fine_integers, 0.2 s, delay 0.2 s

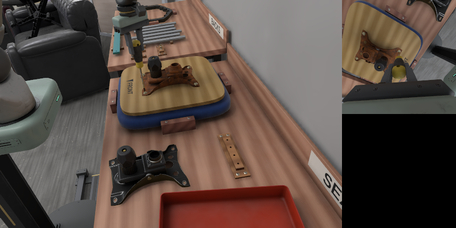R 449 161 262, 0 0 -100, -84 -54 0, 31. Base. Camera 492 -770 624, 4 81 -58, 99 -13 -11
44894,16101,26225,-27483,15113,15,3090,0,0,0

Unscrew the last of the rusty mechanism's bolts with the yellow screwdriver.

45119,16066,26235,-17452,26143,-10,2142,-1,-24,0
